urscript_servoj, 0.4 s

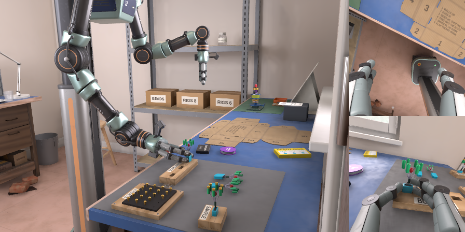R joints -24 1 63 34 43 57, 351 -334 37, 90 -38 -21, -33 -92 22, 17, tips 0 -17 145, 12 15 146, -12 18 147. L joints 3 18 109 19 -111 96, 420 313 209, 0 0 -100, 0 -100 0, 126, tips 0 75 145, 12 -74 147, -12 -74 147. Torso joints 830. Base. Camera 383 -1301 389, -7 97 -22, 100 6 -3
servoj([-0.4230, 0.0153, 1.0961, 0.5927, 0.7510, 0.9948]) # right
rq_move(222) # right
set_thumb([0.000, -0.017, 0.145]) # right
set_index([0.012, 0.015, 0.146]) # right
set_middle([-0.012, 0.018, 0.147]) # right
servoj([0.0523, 0.3138, 1.9095, 0.3382, -1.9453, 1.6813]) # left
rq_move(0) # left
set_thumb([0.000, 0.075, 0.145]) # left
set_index([0.012, -0.074, 0.147]) # left
set_middle([-0.012, -0.074, 0.147]) # left
set_torso([0.830])
set_base([0.000, 0.000, 0.0000])

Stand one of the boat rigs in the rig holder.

servoj([-0.4241, 0.0151, 1.0982, 0.5938, 0.7499, 0.9941]) # right
rq_move(188) # right
set_thumb([0.000, -0.026, 0.145]) # right
set_index([0.012, 0.024, 0.146]) # right
set_middle([-0.012, 0.025, 0.147]) # right
set_base([0.000, 0.000, 0.0001])
